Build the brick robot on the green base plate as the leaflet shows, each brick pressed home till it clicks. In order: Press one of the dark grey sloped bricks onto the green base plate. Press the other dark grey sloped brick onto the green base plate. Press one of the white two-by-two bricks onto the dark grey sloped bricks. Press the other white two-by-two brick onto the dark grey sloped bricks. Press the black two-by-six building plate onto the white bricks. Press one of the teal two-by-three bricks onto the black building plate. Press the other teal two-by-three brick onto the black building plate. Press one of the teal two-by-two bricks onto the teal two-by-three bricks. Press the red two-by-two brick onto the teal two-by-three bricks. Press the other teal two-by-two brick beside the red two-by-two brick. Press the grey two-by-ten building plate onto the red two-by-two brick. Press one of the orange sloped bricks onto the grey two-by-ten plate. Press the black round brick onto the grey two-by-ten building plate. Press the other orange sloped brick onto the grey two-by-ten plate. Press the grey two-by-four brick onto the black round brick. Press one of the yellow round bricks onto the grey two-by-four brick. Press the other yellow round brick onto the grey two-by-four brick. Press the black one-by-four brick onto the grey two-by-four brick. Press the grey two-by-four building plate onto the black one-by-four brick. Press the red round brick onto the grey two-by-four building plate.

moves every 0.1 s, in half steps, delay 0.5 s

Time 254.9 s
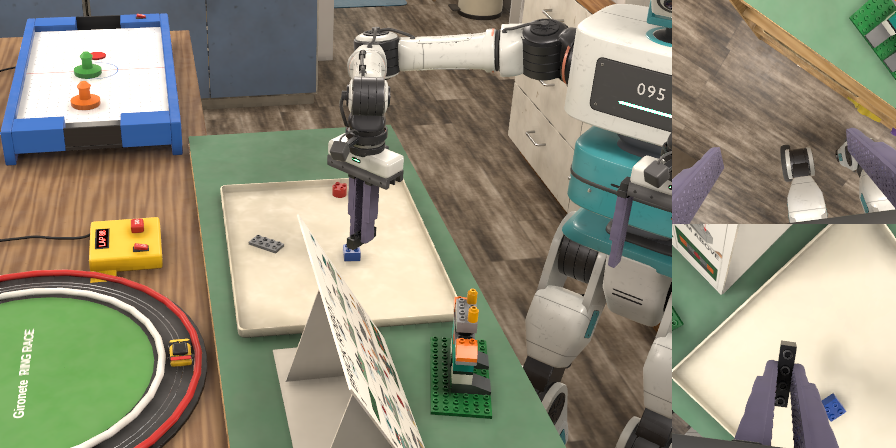C531 R517725620500600500425500566014e524669694 L623698551500600500421500561128e696642534

R561478415500476500500e520468412
R560478416498474501500e526472415
R556480418497474499500e533482418
R551488426497474499500e533486427
R546494436498474501500
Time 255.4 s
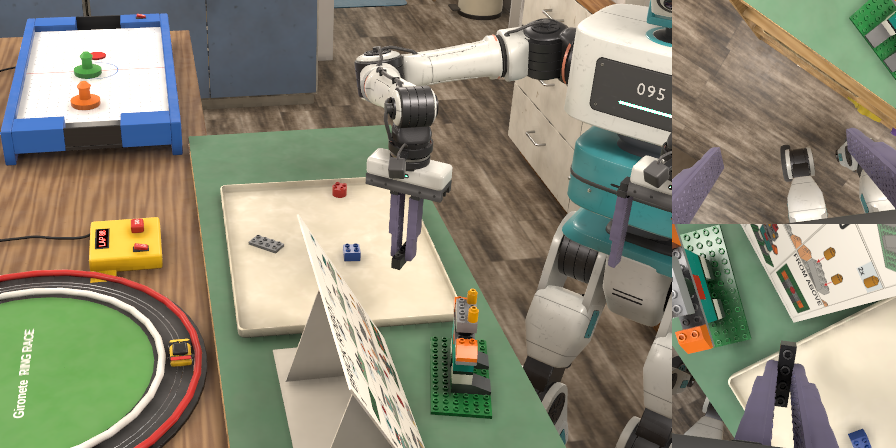C531 R535719594500600500410500543014e525669669 L623698551500600500421500561128e696642534

R534510452498478501500
R521522469498482501500
R509532488499490498500
R502526496499496498500
R500516500
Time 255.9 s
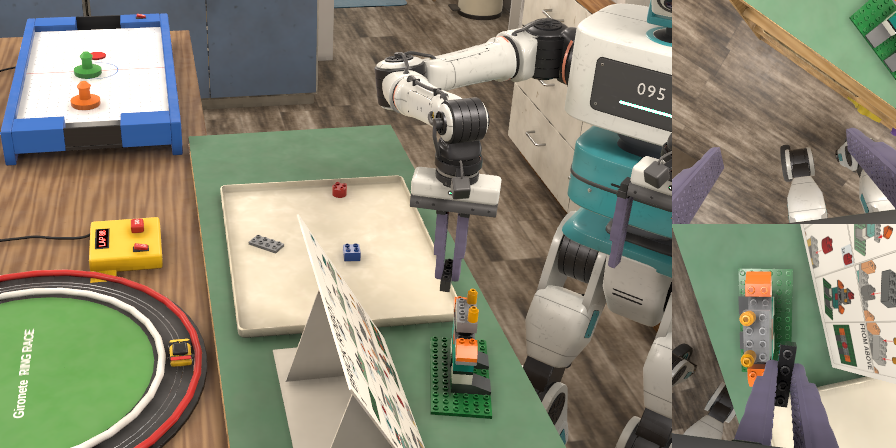C531 R550714572500600500402500519014e533663645 L623699551500600500421500561128e696642534

hold
R500500500
hold
hold
R502504499
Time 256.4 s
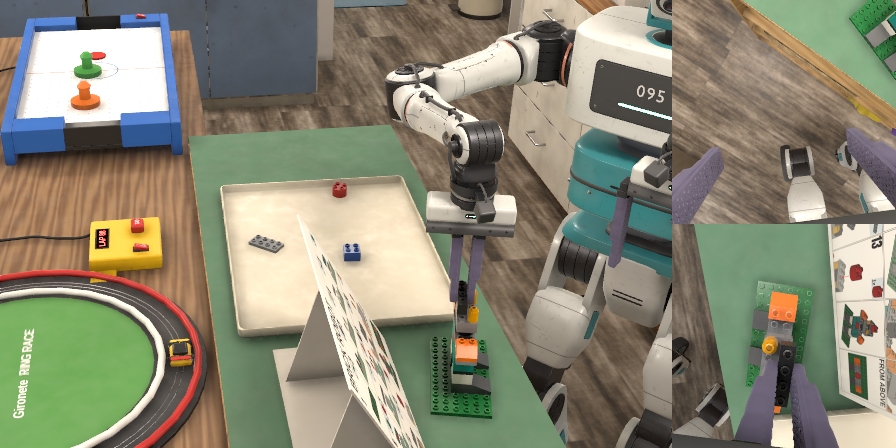C531 R555720567500600500400500508014e537665639 L623698551500600500421500561128e696642534

R504508500
R504510500500502500500
R502506499
R500506500
R500506500
R500510500
R500514500
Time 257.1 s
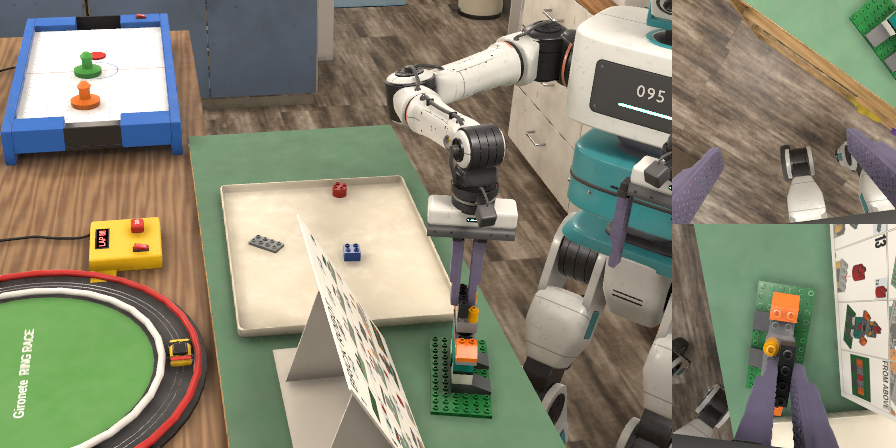C531 R555721567500600500400500508014e537666639 L623698551500600500421500561128e696642534

R500518500
R500522500
hold
hold
R500508500
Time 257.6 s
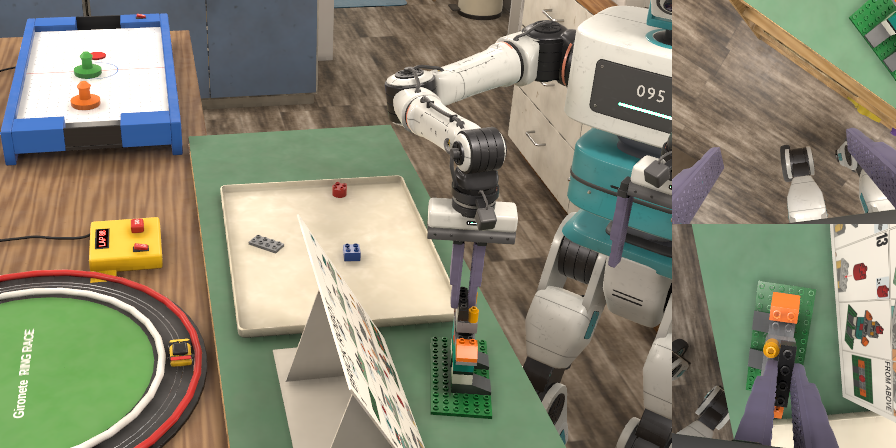C531 R555722567500600500400500509014e537666639 L623698551500600500421500561128e696642534

R500502500500500500511
R500500500
hold
hold
R500494500
R498472501500498500500
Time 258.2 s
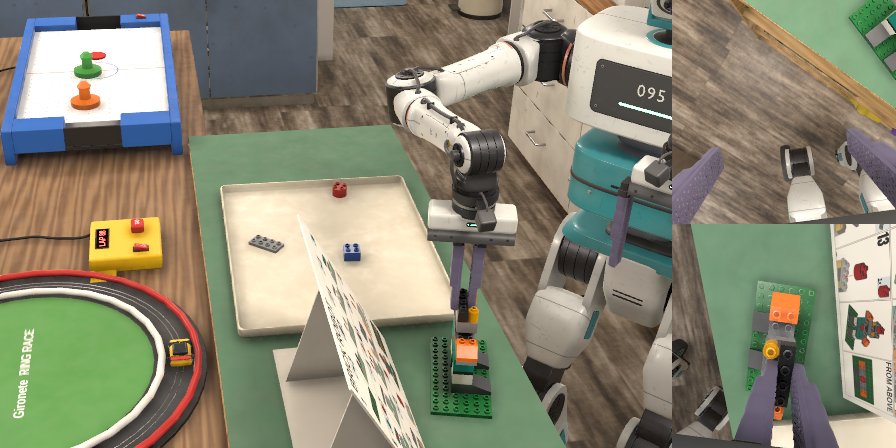C531 R555723567500600500400500509014e537667639 L623698551500600500421500561128e696642534

R494450506500494500500
R476446530500486500500
R452460556500480500521
R436486573500476500500e459490576
R430510578502476499500
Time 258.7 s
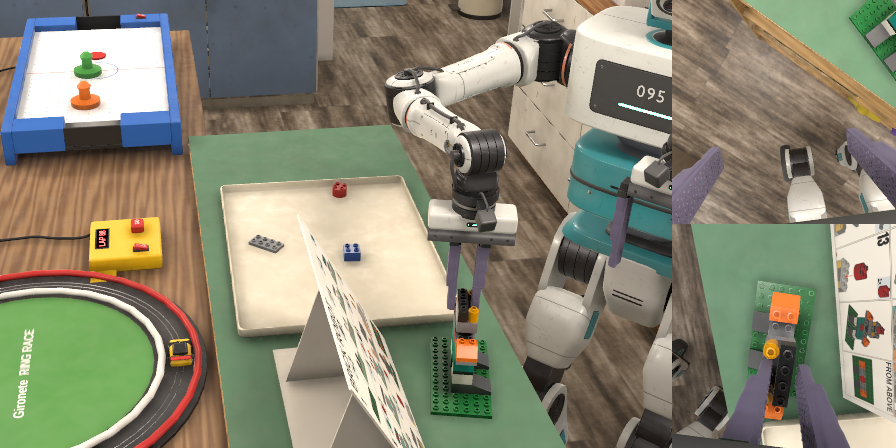C531 R555723567500600500400500509025e537667639 L623698551500600500421500561128e696642534

R431524580503476501500
R431528580502476499500
R431528580500476500500
R432530582501478502500
R433530579501478502500
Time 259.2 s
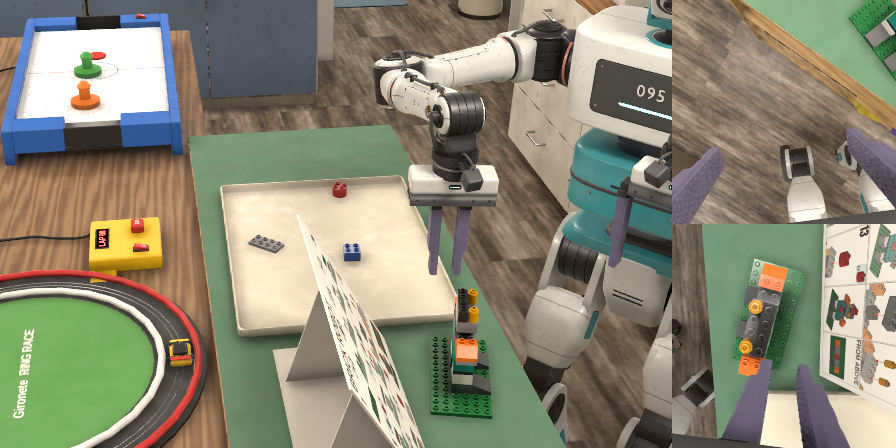C531 R546712577500600499400500495025e531662649 L623698551500600500421500561128e696642534

R432528577502476499500
R430528578502476499500
R431528580500476500500
R431530580501476502500e507492570
R433528579501476502500
